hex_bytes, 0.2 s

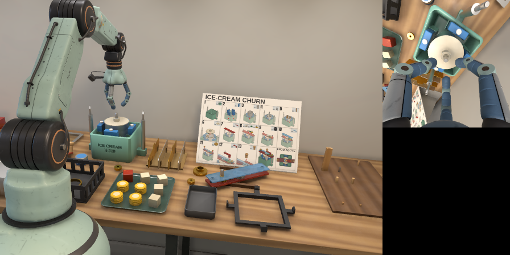R -289 455 1289, 0 100 0, 14 0 99, 40, tips 0 -28 147, 24 14 147, -24 14 146. Base. Camera 679, 2 39 92, 100 -5 0

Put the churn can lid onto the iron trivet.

7FE8088AE800800800B79800800800800800800800800800800800800
